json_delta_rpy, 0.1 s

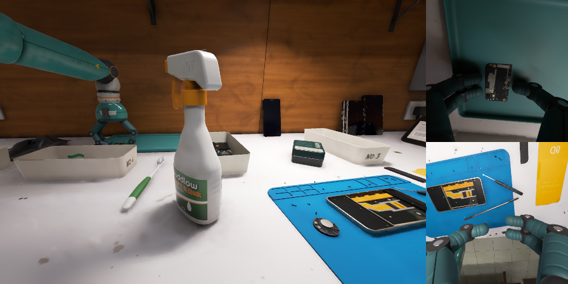R 382 -358 863, 0 -3 -100, 12 -99 3, 24, tips 0 -21 129, 12 20 131, -12 20 131. L 683 360 754, 0 2 -100, 16 -99 -2, 43, tips 0 31 129, 12 -29 130, -12 -29 130. Base. Head 3 17. Camera 185 5 927, 95 5 -30, 5 -100 0

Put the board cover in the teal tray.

{"left": {"grip": 0.39}}
